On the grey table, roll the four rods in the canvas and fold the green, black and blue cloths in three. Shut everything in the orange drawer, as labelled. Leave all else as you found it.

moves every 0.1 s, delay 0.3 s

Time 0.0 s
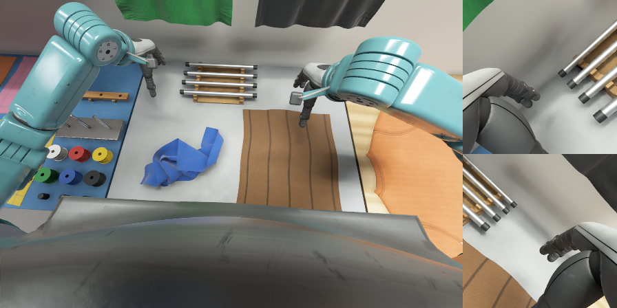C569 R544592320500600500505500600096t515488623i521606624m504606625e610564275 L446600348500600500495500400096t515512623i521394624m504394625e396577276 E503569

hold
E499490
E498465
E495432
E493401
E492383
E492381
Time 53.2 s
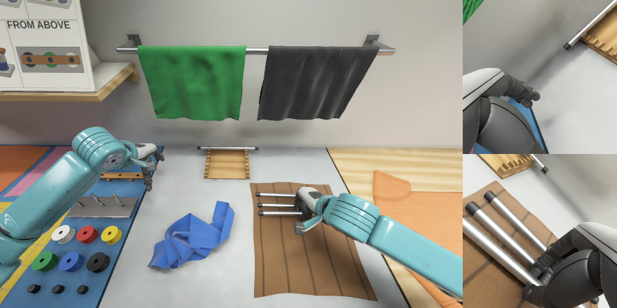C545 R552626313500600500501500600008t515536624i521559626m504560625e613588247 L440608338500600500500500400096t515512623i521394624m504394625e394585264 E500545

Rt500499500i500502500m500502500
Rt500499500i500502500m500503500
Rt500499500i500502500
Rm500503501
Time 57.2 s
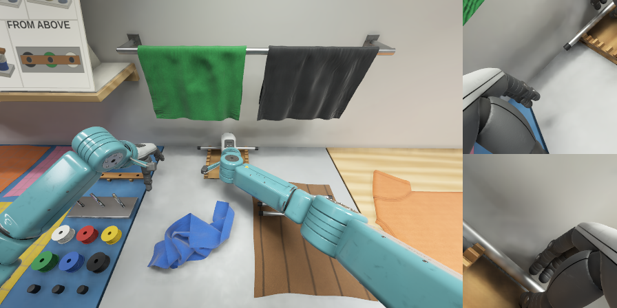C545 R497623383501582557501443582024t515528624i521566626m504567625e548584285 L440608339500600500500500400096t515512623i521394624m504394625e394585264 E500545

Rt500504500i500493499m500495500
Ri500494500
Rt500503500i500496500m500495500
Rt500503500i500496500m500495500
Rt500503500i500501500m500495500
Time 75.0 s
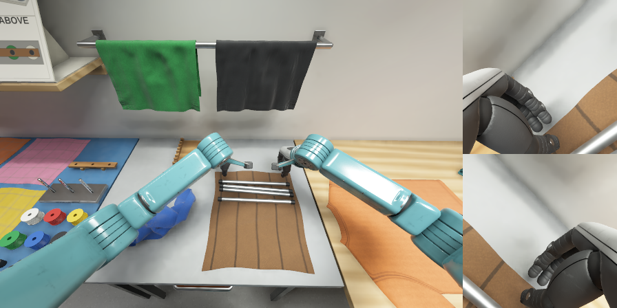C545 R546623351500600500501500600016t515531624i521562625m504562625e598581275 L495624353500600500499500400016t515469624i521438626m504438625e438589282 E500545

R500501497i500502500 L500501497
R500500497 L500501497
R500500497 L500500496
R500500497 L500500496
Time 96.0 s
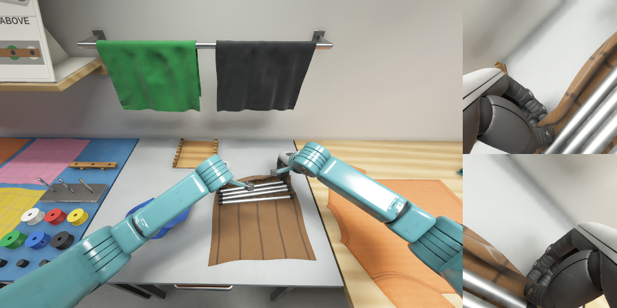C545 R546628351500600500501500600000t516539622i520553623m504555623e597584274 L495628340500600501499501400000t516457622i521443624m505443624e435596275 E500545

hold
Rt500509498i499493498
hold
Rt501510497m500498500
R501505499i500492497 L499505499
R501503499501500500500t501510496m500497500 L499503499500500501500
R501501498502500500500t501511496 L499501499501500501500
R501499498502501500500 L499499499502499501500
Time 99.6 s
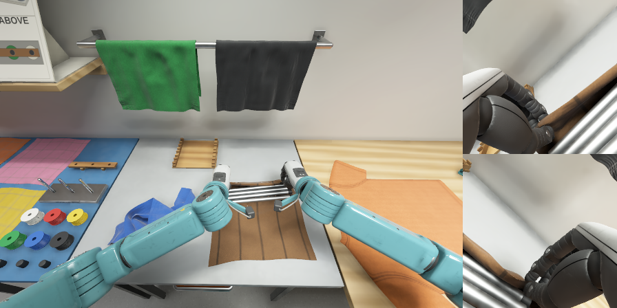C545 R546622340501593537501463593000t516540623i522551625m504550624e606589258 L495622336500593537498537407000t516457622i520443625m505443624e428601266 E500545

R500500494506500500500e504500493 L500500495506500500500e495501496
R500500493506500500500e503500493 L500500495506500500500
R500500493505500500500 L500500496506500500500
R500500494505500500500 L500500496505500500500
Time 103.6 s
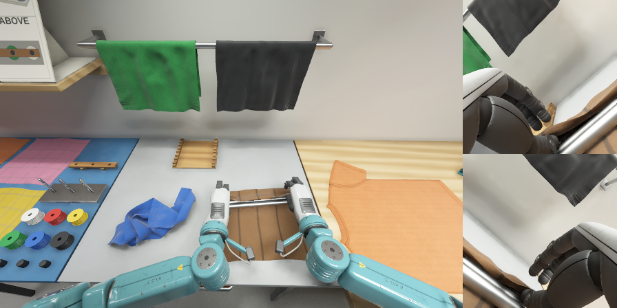C545 R546622328501574567501433574019t515531624i521565626m504564625e609594240 L494621325501574567500567426018t515469624i521436625m505436626e423607253 E500545

R500502491t501496501 L500502491
R500502491t500493501i500502500m500502500 L500502491t499508501i500498500m500498500
R500502491 L500501491t500504500
R500501490t500492501 L499500490499500500500t500502500
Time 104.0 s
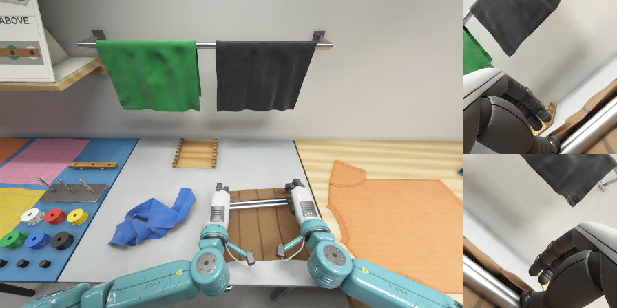C545 R546621325501574567501433574020t515529624i521565626m504564625e610594239 L494621322501574567500567426020t515471625i521436625m505436626e422607253 E500545

R500497488497500499500e505496499 L499497489496500500500t500501500
R500494487493500499500t500492501 L500492488494500501500t500501500
R500491488492500500500 L501489488493500500500t500499500
R500490488493500500500t500498500 L500490488493500500500t500498500
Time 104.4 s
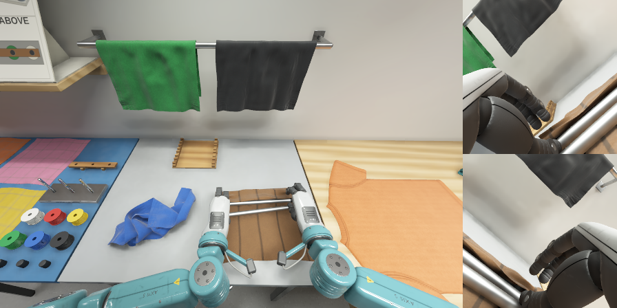C545 R546621321501575566501434575023t516528624i521566626m504566625e610594236 L494621317501575566500566425026t515475625i521434625m505434626e422608250 E500545

R500493492495500500500t500504500 L500494492495500500500
Rt500505500
hold
hold
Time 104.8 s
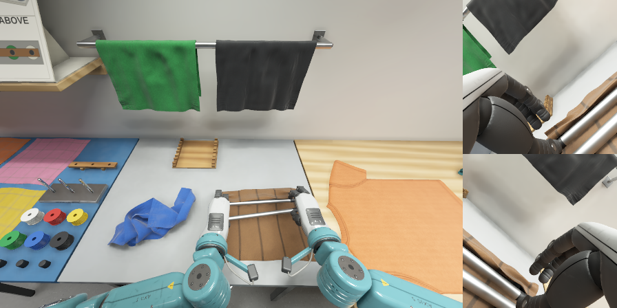C545 R546618315501581558500442581030t515522625i521566626m504566625e613592237 L494618312501581558499558419025t515474625i521434625m505434626e423608249 E500545

R500500501499500500500t499499499i500502500m500502500 L500500500499500500500t500501500i500498500m500497500
R500500502498500500500t499493500i500508500m500508500 L500500499497500500500t500507500i500493500m500492500
R500500503497500500500t500488500i500512500m500513500 L500500499497500500500t500512500i500487500m500487500
R500500502496500500500i500510500 L500500499497500500500
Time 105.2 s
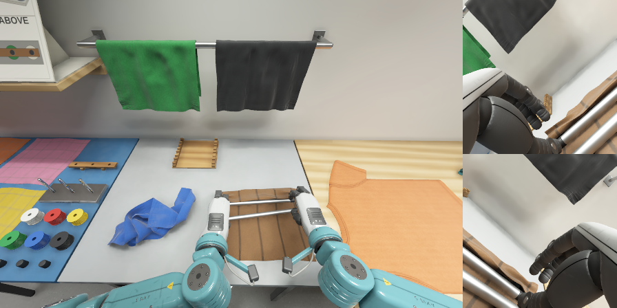C545 R546618315501582557500443582025t516526625i521567626m504566625e613591237 L494618312501582557499557418025t515473625i521434625m505434626e423609249 E500545

R500500502496500501500 L500500499496500500500i500494500
R500500502497500501500 L500500499496500501500
R500500503497500500500 L500500499497500501500e502499504
R500500503496500500500 L500501499497500500500e501499504
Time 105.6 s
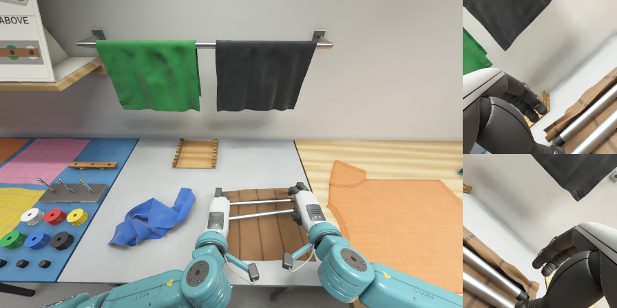C545 R546618316501585553501447585047t515516625i521578626m504579625e613591238 L494618311501585553499553415048t515484625i521421625m504422626e424609249 E500545

R500500502496501500500 L500501499496500500500
R500501502497500500500 L500500500496500500500
R500503502498500500500 L500502500
R500506501 L500505500499499500500
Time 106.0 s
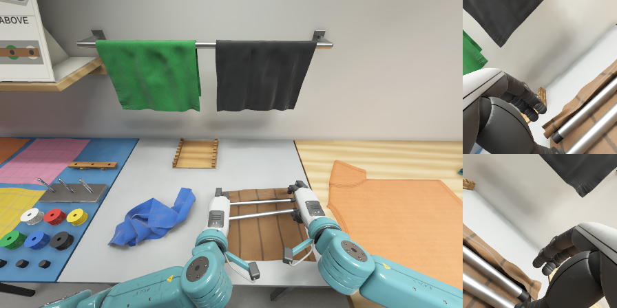C545 R546618317500588548501452588050t515515625i521579626m504580625e613591240 L494618310500587549499549413049t515485625i521421625m504421626e424608250 E500545

R500507500 L500508500
R500508500 L500508500
R500508501 L500508501
R500507502 L500507502
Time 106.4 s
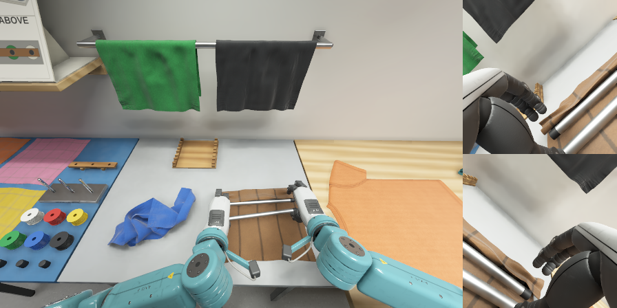C545 R546619317501589546501454589050t515515625i521579626m504580625e612591241 L494619310500589546499546411049t515485625i521421625m504421626e425609250 E500545

R500504503 L500504503
R500501503 L500502504
R500500504 L500500506
R500500504 L500500506
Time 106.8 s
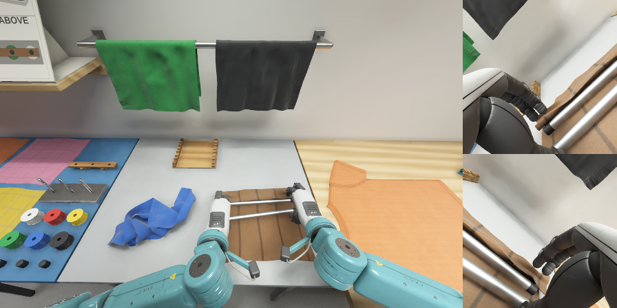C545 R546623318501589546501454589050t515515625i521579626m504580625e612592240 L494622311500589546499546411049t515485625i521421625m504421626e425609249 E500545

R500500504 L500500505
R500500504 L500500505
R500500504 L500500506
R500500504 L500500506
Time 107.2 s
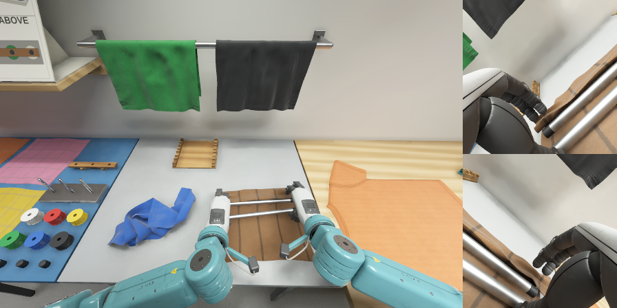C545 R546623319501589546501454589050t515515625i521579626m504580625e611592241 L494623313500589546499546411050t515485625i521421625m504421626e425609250 E500545

R500500504 L500500506
R500500504 L500500505
R500500504 L500500505
R500500504 L500500505e498497506
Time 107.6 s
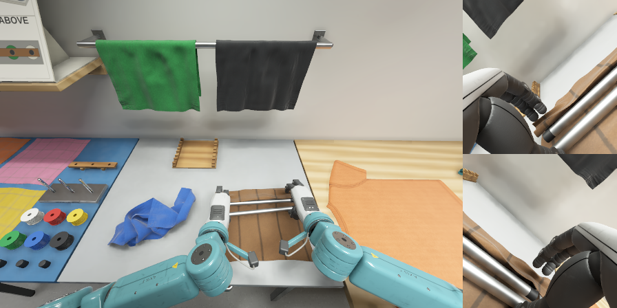C545 R546623321500589546501454589050t515515625i521579626m504580625e611592242 L494623316500589546500546411050t515485625i521421625m504421626e425608251 E500545

R500499504 L500500506e498497506
R500500504 L500500506
R500500504 L500500505
R501500504e501497505 L500500505
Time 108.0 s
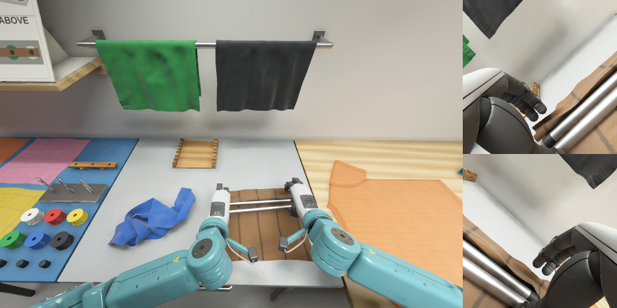C545 R546623323501589546501454589050t515515625i521579626m504580625e610592243 L494623318500589546500546411050t515485625i521421625m504421626e425608253 E500545

R501500504 L500500505
R500500504 L500500505
L500500504
R500500501
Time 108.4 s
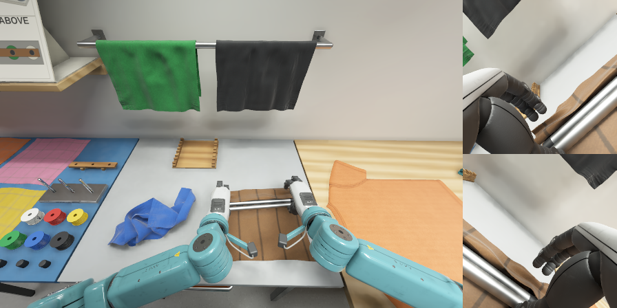C545 R546623325501589546501454589050t515515625i521579626m504580625e610592244 L494623320500589546499546411050t515485625i521421625m504421626e425607254 E500545

hold
hold
R500500500495500500500 L500500500496501500500
R500500500491500500500 L500500500491501500500
R499500500490500500500 L500499500490500500500
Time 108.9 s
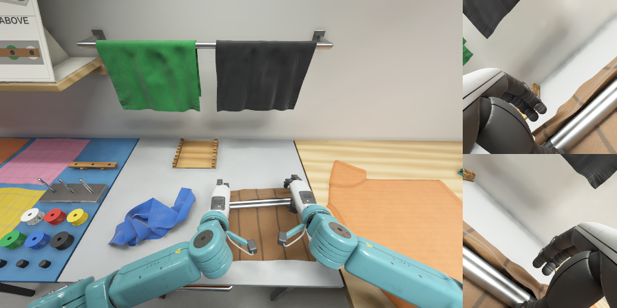C545 R546623325500589546501454589050t515514625i521579626m504580625e610592245 L494623322500589546500546411050t515485625i521421625m504421626e426607255 E500545

R500500499490500500500 L500499500490500500500
R500500500490499500500 L500500501490500500500
R500500500490499500500 L500500501490500500500
R500500500490500500500 L500500501490500500500
